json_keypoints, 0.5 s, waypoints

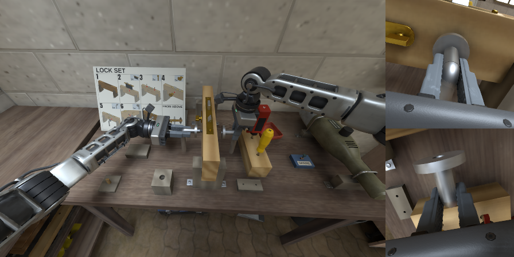R 499 -138 954, 0 7 -100, 100 -1 0, 18. L 502 35 959, -1 -100 -5, -100 1 0, 18. Base. Head 2 44. Camera 122 3 1342, 72 2 -69, 3 -100 0
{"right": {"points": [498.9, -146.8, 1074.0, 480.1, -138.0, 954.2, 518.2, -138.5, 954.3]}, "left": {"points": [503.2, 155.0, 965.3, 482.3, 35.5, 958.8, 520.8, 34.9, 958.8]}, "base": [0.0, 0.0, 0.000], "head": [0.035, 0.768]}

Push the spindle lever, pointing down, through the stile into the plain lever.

{"right": {"points": [499.2, -137.2, 1074.7, 489.6, -128.8, 954.9, 509.6, -129.2, 955.0]}, "left": {"points": [503.4, 136.6, 965.7, 491.7, 16.9, 959.2, 512.1, 16.6, 959.2]}, "base": [0.2, -0.1, 0.000]}
